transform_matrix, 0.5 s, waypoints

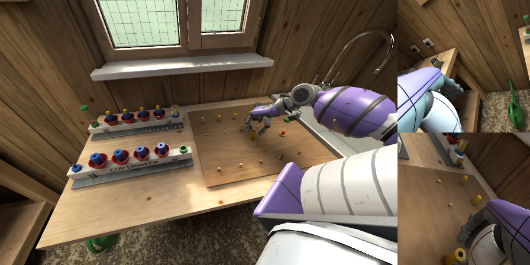R 301 -543 55, -1 0 -100, 99 13 -1, 30, tips 15 24 124, 24 69 125, 6 68 125, -10 40 66. L 400 361 341, 0 0 -100, -100 0 0, 96, tips 15 12 123, 21 -106 124, 4 -106 125, -13 -107 122. Base. Head -44 44. Camera 147 -57 474, 52 -50 -70, -69 -72 0
right matrix: -0.129 0.992 -0.006 0.301 0.992 0.129 0.004 -0.543 0.005 -0.006 -1.000 0.055; gripper: 0.030; thumb: 0.015 0.024 0.124; index: 0.024 0.069 0.125; middle: 0.006 0.068 0.125; ring: -0.010 0.040 0.066
left matrix: 0.000 -1.000 -0.001 0.400 -1.000 0.000 -0.002 0.361 0.002 0.001 -1.000 0.341; gripper: 0.096; thumb: 0.015 0.012 0.123; index: 0.021 -0.106 0.124; middle: 0.004 -0.106 0.125; ring: -0.013 -0.107 0.122
base: 0.000 0.000 0.000
head: -0.765 0.769

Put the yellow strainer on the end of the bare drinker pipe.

right matrix: -0.128 0.992 -0.006 0.303 0.992 0.128 0.004 -0.544 0.005 -0.005 -1.000 0.042; gripper: 0.012; thumb: 0.016 0.034 0.124; index: 0.023 0.061 0.125; middle: 0.006 0.059 0.124; ring: -0.010 0.041 0.066
left matrix: 0.001 -1.000 -0.001 0.400 -1.000 -0.001 0.000 0.361 0.000 0.001 -1.000 0.340
base: 0.000 -0.001 0.001
